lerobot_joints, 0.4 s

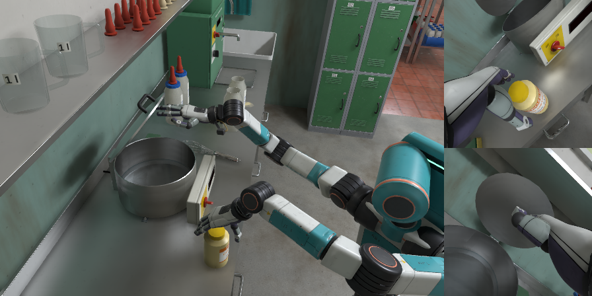R joints -10 79 67 99 -135 69 -153, 455 -692 271, 50 -40 -77, 59 -49 64, 39, tips 52 87 65, 25 133 101, 2 149 98, -16 135 101, -36 117 86. L joints 122 -13 -89 62 98 -65 24, 515 -298 135, -4 4 -100, -57 82 5, 93, tips 12 -2 124, 23 -119 112, 4 -124 117, -14 -123 110, -33 -111 92. Torso joints 250. Camera 974 303 993, -48 -66 -58, -82 57 3
{"right_j1.pos": -10.4, "right_j2.pos": 78.6, "right_j3.pos": 66.7, "right_j4.pos": 99.4, "right_j5.pos": -135.4, "right_j6.pos": 68.7, "right_j7.pos": -153.1, "right_grip.pos": 42, "right_thumb_x.pos": 52.5, "right_thumb_y.pos": 87.0, "right_thumb_z.pos": 65.0, "right_index_x.pos": 24.9, "right_index_y.pos": 132.7, "right_index_z.pos": 100.9, "right_middle_x.pos": 2.2, "right_middle_y.pos": 148.7, "right_middle_z.pos": 97.6, "right_ring_x.pos": -16.4, "right_ring_y.pos": 134.5, "right_ring_z.pos": 100.9, "right_little_x.pos": -36.1, "right_little_y.pos": 116.8, "right_little_z.pos": 85.7, "left_j1.pos": 121.7, "left_j2.pos": -13.2, "left_j3.pos": -88.8, "left_j4.pos": 62.4, "left_j5.pos": 97.6, "left_j6.pos": -64.9, "left_j7.pos": 24.3, "left_grip.pos": 100, "left_thumb_x.pos": 12.1, "left_thumb_y.pos": -2.4, "left_thumb_z.pos": 124.3, "left_index_x.pos": 22.7, "left_index_y.pos": -118.7, "left_index_z.pos": 111.7, "left_middle_x.pos": 3.9, "left_middle_y.pos": -123.5, "left_middle_z.pos": 117.1, "left_ring_x.pos": -14.4, "left_ring_y.pos": -123.2, "left_ring_z.pos": 110.2, "left_little_x.pos": -32.8, "left_little_y.pos": -110.8, "left_little_z.pos": 91.9, "t1.pos": 250.2}

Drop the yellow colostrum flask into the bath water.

{"right_j1.pos": -13.2, "right_j2.pos": 91.2, "right_j3.pos": 59.0, "right_j4.pos": 77.9, "right_j5.pos": -135.1, "right_j6.pos": 54.2, "right_j7.pos": -149.5, "right_grip.pos": 45, "right_thumb_x.pos": 51.6, "right_thumb_y.pos": 87.0, "right_thumb_z.pos": 64.5, "right_index_x.pos": 24.9, "right_index_y.pos": 132.4, "right_index_z.pos": 100.4, "right_middle_x.pos": 7.2, "right_middle_y.pos": 152.8, "right_middle_z.pos": 91.7, "right_ring_x.pos": -16.5, "right_ring_y.pos": 134.9, "right_ring_z.pos": 101.0, "right_little_x.pos": -36.2, "right_little_y.pos": 116.7, "right_little_z.pos": 86.1, "left_j1.pos": 121.7, "left_j2.pos": -13.1, "left_j3.pos": -88.8, "left_j4.pos": 62.4, "left_j5.pos": 97.5, "left_j6.pos": -64.9, "left_j7.pos": 24.4, "left_grip.pos": 100, "left_thumb_x.pos": 12.0, "left_thumb_y.pos": -2.2, "left_thumb_z.pos": 124.3, "left_index_x.pos": 22.9, "left_index_y.pos": -118.3, "left_index_z.pos": 112.2, "left_middle_x.pos": 3.9, "left_middle_y.pos": -122.9, "left_middle_z.pos": 117.7, "left_ring_x.pos": -14.3, "left_ring_y.pos": -122.5, "left_ring_z.pos": 109.9, "left_little_x.pos": -32.3, "left_little_y.pos": -110.2, "left_little_z.pos": 92.2, "t1.pos": 250.2}
